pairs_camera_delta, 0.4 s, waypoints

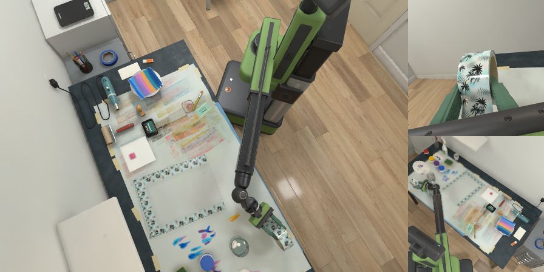R 345 441 1097, 72 69 9, -66 72 -22, 48. Camera 1278, 0 -29 -96

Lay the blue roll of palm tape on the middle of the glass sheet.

position x=-118 y=-116 z=+0 rotation rx=-4.2 ry=+10.1 rz=+10.6 grip=-10
